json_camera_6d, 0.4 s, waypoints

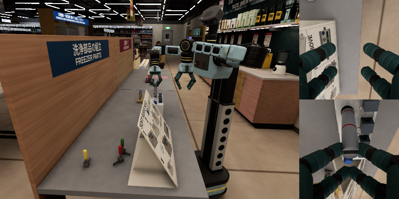R 41 -108 1217, 1 100 -7, 100 -1 -6, 11, tips 19 -12 129, 19 16 130, -19 5 130, -19 -5 130. L 195 -74 952, -2 94 34, 100 4 -5, 35, tips 19 26 131, 19 -25 131, -19 -25 131, -19 25 131. Base. Camera 1375, 2 -94 -34
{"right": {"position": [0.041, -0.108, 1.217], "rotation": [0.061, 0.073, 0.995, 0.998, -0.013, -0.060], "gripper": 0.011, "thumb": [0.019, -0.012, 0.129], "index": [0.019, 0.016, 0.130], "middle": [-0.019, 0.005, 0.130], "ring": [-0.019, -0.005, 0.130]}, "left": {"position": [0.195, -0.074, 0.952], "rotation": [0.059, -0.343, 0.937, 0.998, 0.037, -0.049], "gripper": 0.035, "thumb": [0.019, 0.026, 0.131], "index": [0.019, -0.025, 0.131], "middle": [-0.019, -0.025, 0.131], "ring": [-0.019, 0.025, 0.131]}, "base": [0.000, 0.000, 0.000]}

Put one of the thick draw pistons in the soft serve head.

{"right": {"position": [0.040, -0.100, 1.220], "rotation": [0.061, 0.072, 0.996, 0.998, -0.014, -0.060], "gripper": 0.000, "thumb": [0.019, 0.013, 0.115], "index": [0.019, -0.024, 0.101], "middle": [-0.019, -0.032, 0.098], "ring": [-0.019, 0.032, 0.098]}, "left": {"position": [0.195, -0.075, 0.952], "rotation": [0.059, -0.342, 0.938, 0.998, 0.037, -0.049], "gripper": 0.034, "thumb": [0.019, 0.025, 0.131], "index": [0.019, -0.025, 0.131], "middle": [-0.019, -0.024, 0.130], "ring": [-0.019, 0.025, 0.131]}, "base": [0.000, 0.000, 0.000]}
